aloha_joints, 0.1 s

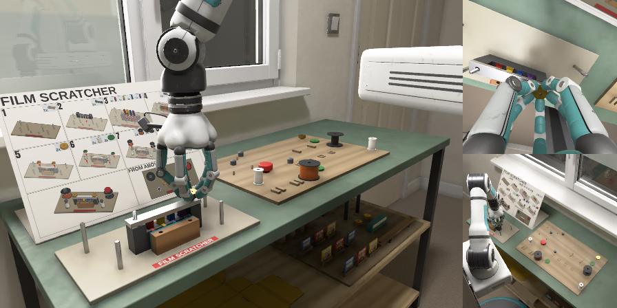R joints -62 45 103 1 32 167, 308 464 848, -1 0 -100, -27 -96 0, 21, tips 0 -18 146, 17 -6 147, 11 15 146, -11 15 146, -17 -5 147. Torso joints 734. Base. Camera -280 626 1103, 88 -37 -29, -39 -92 -2
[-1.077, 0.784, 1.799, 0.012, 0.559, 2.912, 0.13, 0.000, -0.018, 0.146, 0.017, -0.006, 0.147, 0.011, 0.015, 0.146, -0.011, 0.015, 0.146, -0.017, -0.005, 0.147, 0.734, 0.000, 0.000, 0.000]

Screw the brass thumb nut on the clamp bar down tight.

[-1.079, 0.782, 1.805, 0.001, 0.551, 2.907, 0.05, 0.000, -0.017, 0.145, 0.015, -0.005, 0.146, 0.010, 0.013, 0.145, -0.009, 0.013, 0.145, -0.015, -0.004, 0.146, 0.734, 0.000, 0.000, 0.000]
